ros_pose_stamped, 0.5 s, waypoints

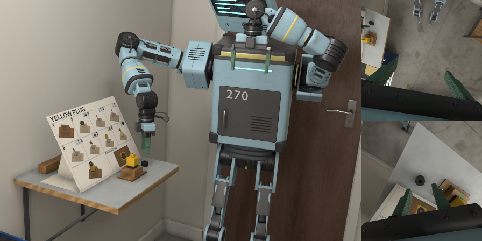R 308 -384 79, 0 0 -100, 80 60 -1, 46. L 364 27 464, 1 0 -100, 0 100 0, 110. Base. Camera 1971 245 714, -92 -27 -27, -29 96 5
right_pose: {position: {x: 0.3085, y: -0.3841, z: 0.0787}, orientation: {x: -0.445, y: -0.895, z: 0.003, w: 0.001}}
right_gripper: {position: 0.0462}
left_pose: {position: {x: 0.3640, y: 0.0266, z: 0.4635}, orientation: {x: 0.000, y: 1.000, z: -0.002, w: 0.003}}
left_gripper: {position: 0.1100}
base: {forward: 0.0000, left: 0.0000, turn_left: 0.000}

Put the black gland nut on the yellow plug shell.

right_pose: {position: {x: 0.3031, y: -0.3855, z: 0.0163}, orientation: {x: -0.424, y: -0.906, z: 0.006, w: 0.004}}
left_pose: {position: {x: 0.3647, y: 0.0270, z: 0.4632}, orientation: {x: 0.000, y: 1.000, z: -0.002, w: 0.002}}
